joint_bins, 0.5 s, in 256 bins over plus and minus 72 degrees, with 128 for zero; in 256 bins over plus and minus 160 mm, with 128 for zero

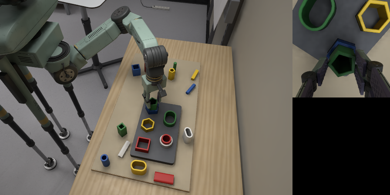R joints -49 110 74 107 66 99 -7, 660 -71 99, 0 1 -100, -83 -56 -1, 44. Torso joints 587. Base. Camera 724 -618 820, -10 61 -79, 98 17 0

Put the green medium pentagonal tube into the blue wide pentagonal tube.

128 127 130 130 130 126 127 72 128 128 128 128
